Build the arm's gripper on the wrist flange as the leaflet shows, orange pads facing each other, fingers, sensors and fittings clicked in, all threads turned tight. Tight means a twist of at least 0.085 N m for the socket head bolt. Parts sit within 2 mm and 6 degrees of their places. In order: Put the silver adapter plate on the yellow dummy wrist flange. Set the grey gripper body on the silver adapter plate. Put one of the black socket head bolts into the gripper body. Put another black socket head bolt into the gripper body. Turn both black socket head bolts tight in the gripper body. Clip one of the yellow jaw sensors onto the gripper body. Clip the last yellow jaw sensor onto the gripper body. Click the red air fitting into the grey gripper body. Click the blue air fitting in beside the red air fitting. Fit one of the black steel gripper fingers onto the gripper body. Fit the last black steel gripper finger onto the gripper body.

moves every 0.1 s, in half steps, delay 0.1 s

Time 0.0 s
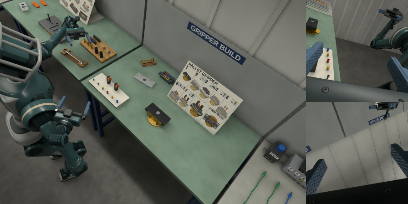C555 R435729404515507599401492515110e435801345 L417746522546506412414481453110e341794549

hold
R500494500 L500494500
R500482500e500482500 L500482500e500482500
R500468500e500468503 L500466500e499466498
R500456500e502456499 L500454500e500456500
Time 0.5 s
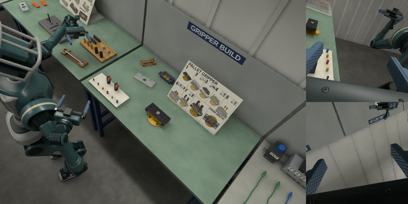C555 R435725404515507599401492515110e436796344 L417742522546506412414481453110e341790549

R500450500e504448492 L500452500e502454503
R500454500e502452493 L500454500e501458502
R500460500e500460500 L500460500e500462500
R500462500e500464503 L500462500e499462498
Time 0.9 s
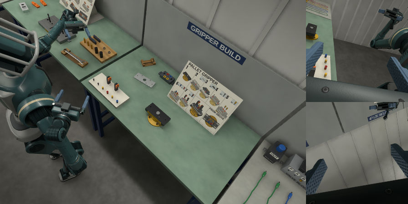C555 R435715404515507599401492515110e436786343 L417731522546506412414481453110e341780549

R500464500e498464504 L500464500e499462498
R500472500e494474509 L500472500e495466496
R500486500e494488509 L500488500e495482496
hold
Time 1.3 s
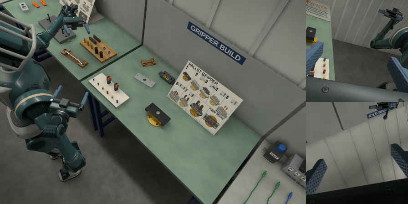C555 R435709404515507599401492515110e435780345 L416726522547506412414481453110e341773548

R500500500
hold
hold
hold
B501499499
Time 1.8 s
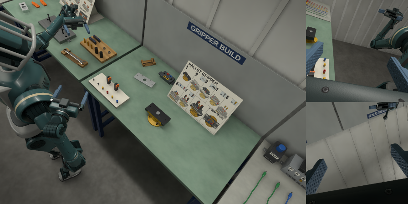C555 R434709404515507599401492515110e435780345 L417726522546506412414481453110e341773548

B503496497
B506492496
B509488494
B512485492
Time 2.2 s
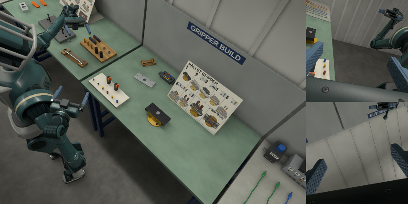C555 R437709402516507599402492516110e438780342 L420726521546506411413481454110e346773547

B514482489
B516479488
B518476487
B520474485
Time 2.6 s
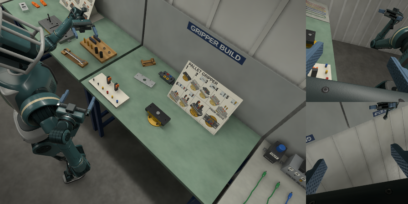C555 R446709396519507598402492519110e446780335 L433726515543506410412481457110e361773544

B522471483
B524469482
B525467481
B526465481
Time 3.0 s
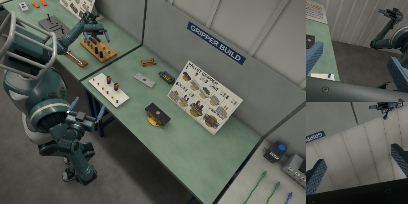C555 R460709385524507597403492525110e456780324 L453726505538506408410481462110e384773537

B527464480
B528463479
B529462478
B530461478
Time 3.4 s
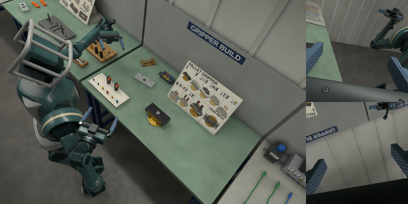C555 R476709371530507595405492531110e469780311 L477726491532506405407481468110e410773528

B530461478
B529461478
B528462478
B528463478
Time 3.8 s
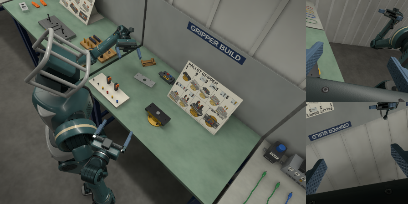C555 R492709355537507593407492537110e481780295 L502726475525506403405481474110e437773516

B528463479
B527464480
B526466481
B524468482
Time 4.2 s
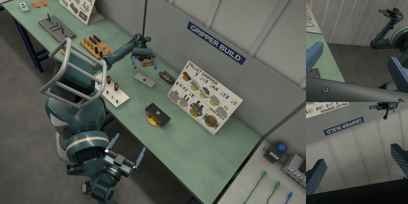C555 R506709339542507590410492543110e491780281 L523726458519506402404481480110e461773503

B523470483
B521473484
B519475486
B517478488
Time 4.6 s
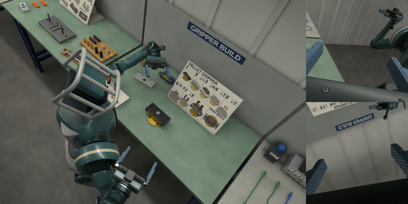C555 R517709326547507588412492548110e498780269 L540726443514506401403481485110e479773493

B515481489
B512484490
B510487492
B507491495
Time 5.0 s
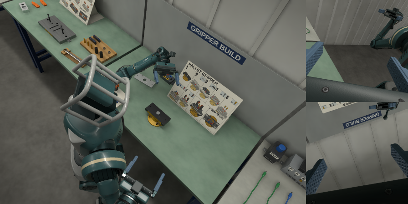C555 R523709317550507586414492550110e502780261 L550726434511506401402481488110e490773486

B505494497
hold
hold
hold
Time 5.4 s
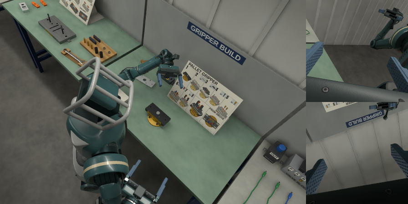C555 R525709315551507586414492551110e503780260 L552726432510506401402481489110e492773484

hold
hold
L496512511503498500474
L489526528504494499500
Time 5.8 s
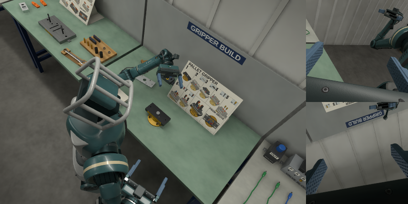C555 R524709315551507586414492551110e503780260 L552726432510506401402481489110e491774485

L479544556509488498500
L472560576514484499500
L467566590520480500500
L465566599524476502500
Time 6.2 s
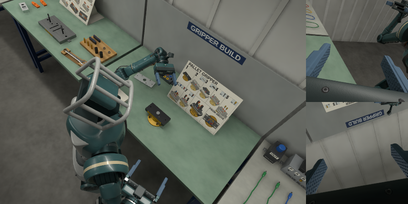C555 R524709315551507586414492551110e503780260 L547737445521515403404483477084e475775490

L464564602527474502500e416492521
L464564602528474504500e424494512
L464564605529472506500e428494507
L464566605529472508500
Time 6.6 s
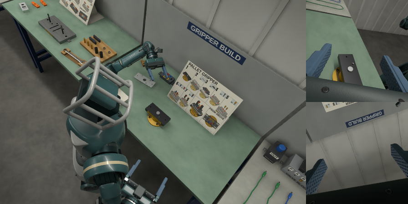C555 R524709315551507586414492551110e503780260 L539751468539534414411488455084e457774494

L464570605530470510500
L464574602530470513500
L465582597528470514500
L469592591526470515500
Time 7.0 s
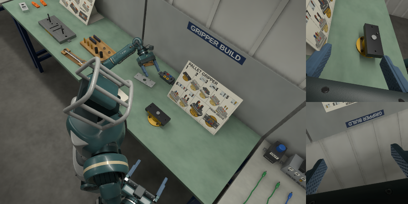C555 R524709315551507586414492551110e503780260 L531766490553554434424494435084e445774492

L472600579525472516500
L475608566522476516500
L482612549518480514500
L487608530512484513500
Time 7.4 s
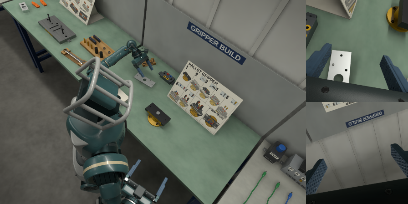C555 R524709315551507586414492551110e503780260 L525789506556570456439499421084e437778488

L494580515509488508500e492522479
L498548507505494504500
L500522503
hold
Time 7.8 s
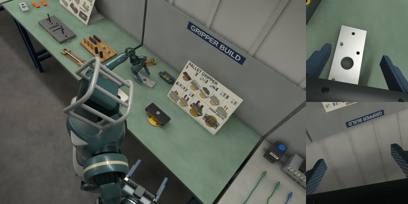C555 R524709315551507586414492551110e503780260 L524804510556575463445500417084e436781484

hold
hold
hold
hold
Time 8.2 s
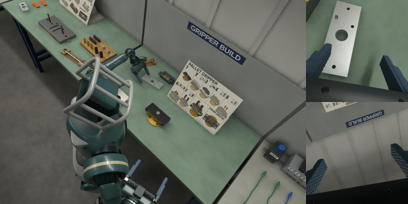C555 R524709315551507586414492551110e503780260 L524804510556575464445500416084e436781484

hold
L513500498
L529498496
L552494493
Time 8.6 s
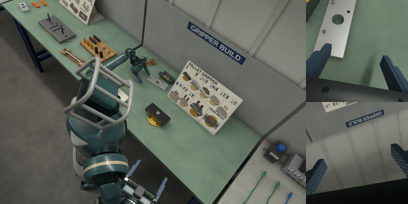C555 R524709315551507586414492551110e503780260 L526804509555575463445500417084e438781485

L574490489
L583492487500498500500
L579496488e561498514
L556504491
